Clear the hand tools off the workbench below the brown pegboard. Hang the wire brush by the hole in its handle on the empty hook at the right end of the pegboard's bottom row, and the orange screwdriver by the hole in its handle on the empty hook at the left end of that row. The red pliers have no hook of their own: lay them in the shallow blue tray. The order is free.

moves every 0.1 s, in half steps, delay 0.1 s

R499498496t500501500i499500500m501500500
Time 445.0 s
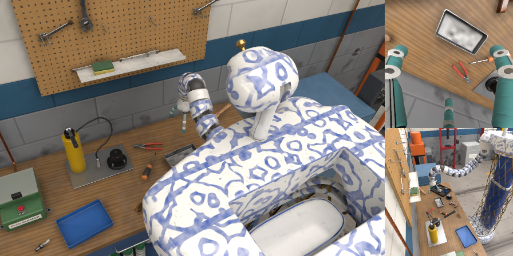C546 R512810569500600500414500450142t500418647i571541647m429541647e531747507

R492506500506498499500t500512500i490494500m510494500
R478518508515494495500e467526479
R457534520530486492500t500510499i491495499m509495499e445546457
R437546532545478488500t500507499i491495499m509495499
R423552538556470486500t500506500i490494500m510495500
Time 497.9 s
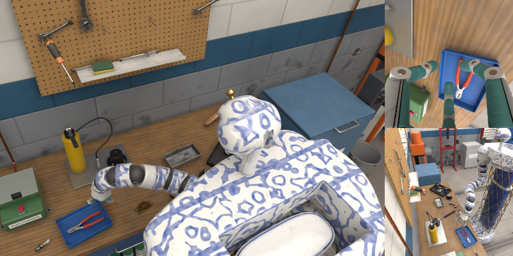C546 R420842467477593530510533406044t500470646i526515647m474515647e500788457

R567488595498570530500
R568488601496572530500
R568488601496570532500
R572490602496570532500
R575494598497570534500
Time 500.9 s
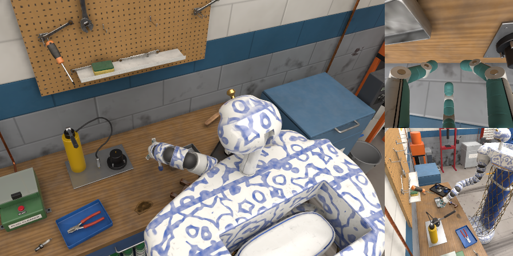C546 R476839537485574566404472510045t500469647i527515647m473515646e548806485

R566496558503544529500
R590496581505560540500
R595494586504562544500e549526510
R595490586506564544500e547522509
R596490584505562546500
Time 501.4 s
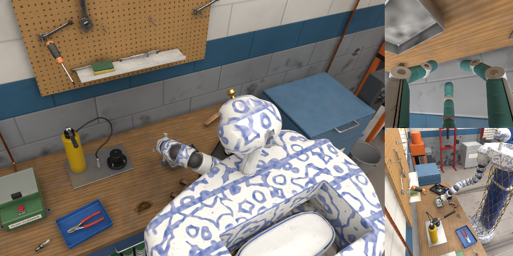C546 R489838549491571570419454536045t500469647i527515647m473515646e555810486

R598490584507562546500
R598490584507562546500
R600490583509562547500
R600490581509560547500
R601490579511560547500
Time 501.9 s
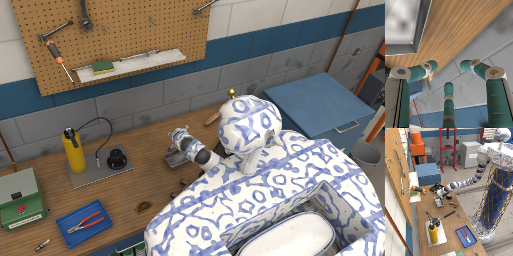C546 R510837568502567575463431562045t500469647i527515647m473515646e563816489

R601490579511560547500
R601490577513558547500
R601490577513558549500e516512521
R603490577513558549500e515508525
R603492577513558549500e512506531
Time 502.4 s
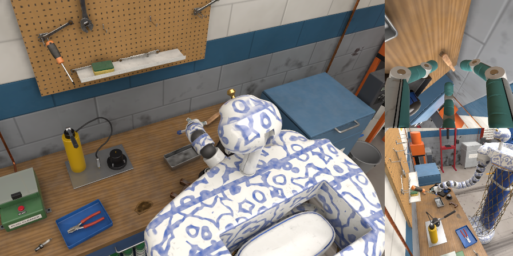C546 R533835586512563577519423561045t500469647i527515647m473515646e567820492

R603490577515558548500
R603488577517558548500
R605488579517558548500
R605492579517556550500
R602490585517556550500
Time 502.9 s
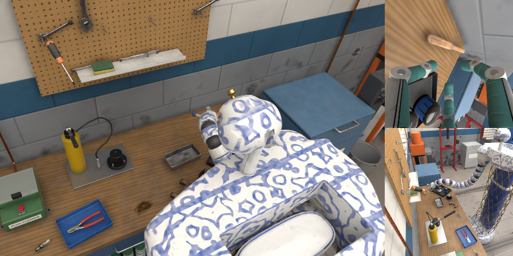C546 R556833604522562575568435534045t500469647i527515647m473515646e568820500

R601490589519556549500
R594496592517554546500
R587494588518550542500
R567496572515538536500
R547496552512528525500
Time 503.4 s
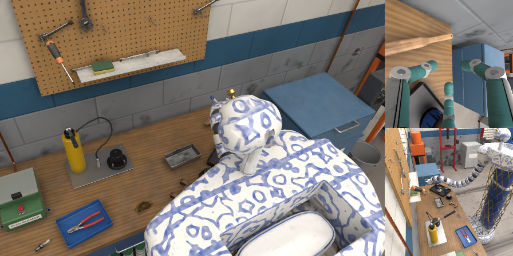C546 R579833626531562572593465489045t500469647i527515647m473515646e570814516

R525494529508516514500
hold
R502498500
hold
hold
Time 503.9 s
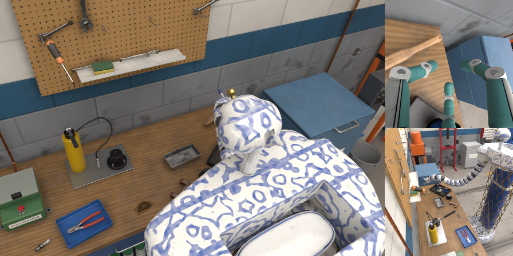C546 R584832631533562571594474479045t500469647i527515647m473515646e570812520

R498502498
R498516498e508516502
R501534496e508532502
R501550496e506548499
R501554496e506552501
R498550498e502550502
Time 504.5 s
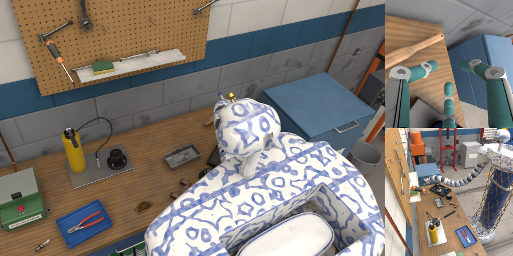C546 R584838631533562571594474479045t500469647i527515647m473515646e571816519

R498534498e501542504
hold
hold
hold
hold
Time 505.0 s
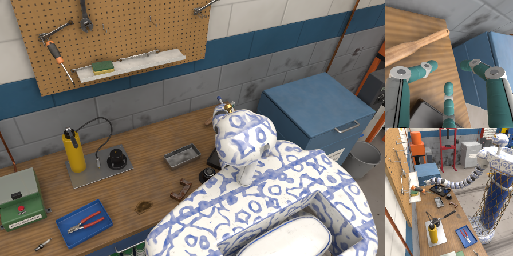C546 R584845631533562571594474479045t500469647i527515647m473515646e571824519

hold
R489498514
R479498533
R465504556
R455508573500500502500
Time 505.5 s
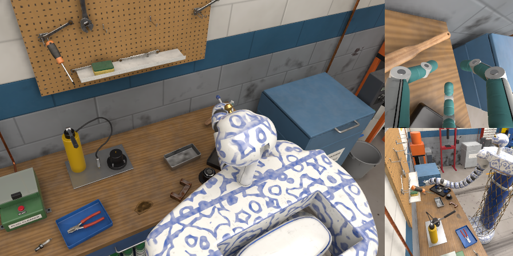C546 R582845635533562571594474479045t500469647i527515647m473515646e570823521

R455524575
R462534568
R472536550
R479532533
R489518516502498500500
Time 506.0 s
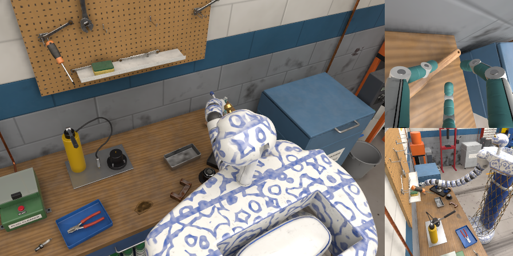C546 R574852650533563570594474479045t500469647i527515647m473515646e561814533

hold
hold
R498496498
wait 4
R500496498
hold
hold
R507512505496504497500
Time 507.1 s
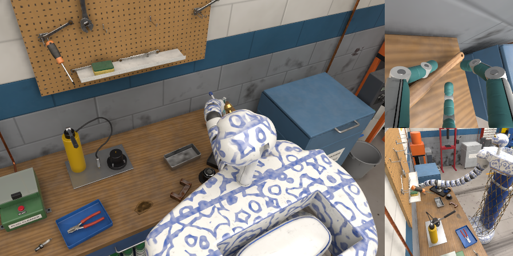C546 R573854651532563571594475479045t500469647i527515647m473515646e560813535

R512526512495508495500
R513534515493512493500e478458541
R511534514495512493500e477452542
R511534508495508493500e484454540
R503526505e486462530
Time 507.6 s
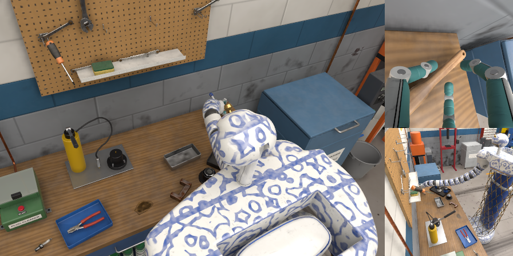C546 R576860654539564566592470475045t500469647i527515647m473515646e556807540

R502522498e492474521
R503514496e498484512
hold
R496496497
hold
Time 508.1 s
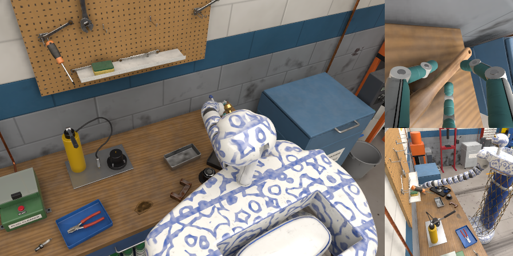C546 R577865655541564565591468473045t500469647i527515647m473515646e555803544

R499496496
hold
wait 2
R501494496
hold
hold
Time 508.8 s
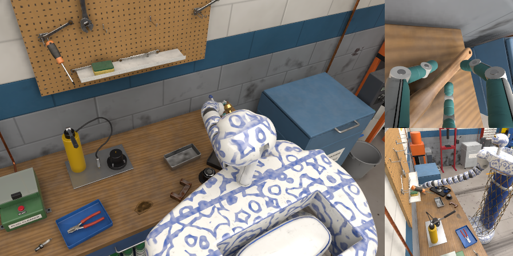C546 R577864655541564565591468474045t500469647i527515647m473515646e555803544

hold
R501500496
R501502496t500505500i496498500m504498500
R503502496
Rt500505500i496498500m504498500
R501498496t500505500i496497500m504498500
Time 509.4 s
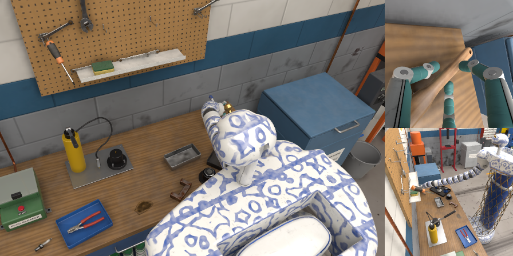C546 R577865655541564565591468474037t500474647i523514647m477514646e555803544

Rt500505500i496497500m504498500
Rt500505500i496497500m504498500
Rt500505500i495498500m504497500
Rt500505500i495498500m504497500
Rt500505500i495498500m504497500
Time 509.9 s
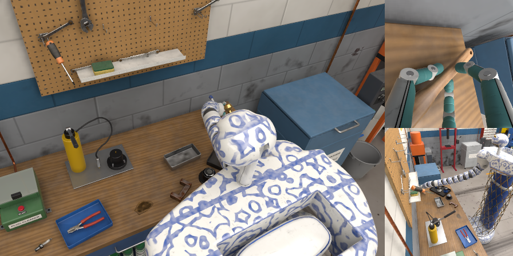C546 R577865655541564565591468474023t500482647i517510647m482510647e555803544

Rt500501500i495497500m501500500
Rt500499500i495497500
Rt500506498i494496497m507495497
Rt500515493i485492490m518489490
Rt500520489i479488484m525486484
